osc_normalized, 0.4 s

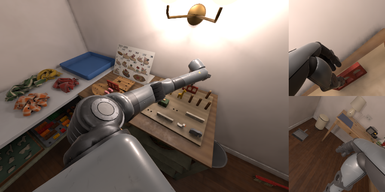R 421 -438 341, 0 0 -100, 36 -93 0, 96, tips 17 -13 122, 29 106 123, 6 107 125, -18 107 121. L 799 316 111, 0 0 -100, -95 -30 0, 25, tips 16 -26 124, 25 -68 125, 6 -68 125, -13 -40 67. Base. Head 52 46. Camera 101 63 613, 43 55 -72, 78 -62 0

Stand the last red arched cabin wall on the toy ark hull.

[0.000, 0.000, 0.000, 0.000, 0.000, 0.000, -1.00, 0.000, 0.000, 0.000, 0.000, 0.000, 0.000, 0.000, 0.000, 0.000, 0.000, 0.000, 0.000, -0.001, 0.003, -0.149, -0.010, 0.009, 0.014, 0.72, 0.000, -0.039, 0.000, -0.004, 0.044, 0.000, 0.000, 0.032, 0.000, 0.000, 0.000, 0.000, 0.000, 0.000, 0.000, 0.000, 0.000]
